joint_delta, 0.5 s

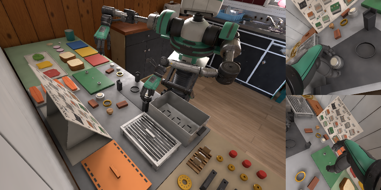R joints 39 89 -14 108 92 -69 6, 485 -400 227, -1 1 -100, 97 23 -1, 65, tips 15 7 125, 23 86 125, 6 86 125, -10 40 66, -21 39 60. L joints 82 18 -90 100 39 -78 77, 495 -74 36, -1 -1 -100, -98 18 1, 64, tips 15 -7 125, 24 -86 126, 6 -86 125, -10 -40 66, -22 -39 59. Torso joints 230. Base. Camera 1133 233 638, -67 -36 -65, -52 85 7

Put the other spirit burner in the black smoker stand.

R624238365484085341858499t500500500i500500500m500500500r500501500l501500500 L584577572586611438452501t500500500i500500500m500500500r500500500l500500500 T498 B500500500
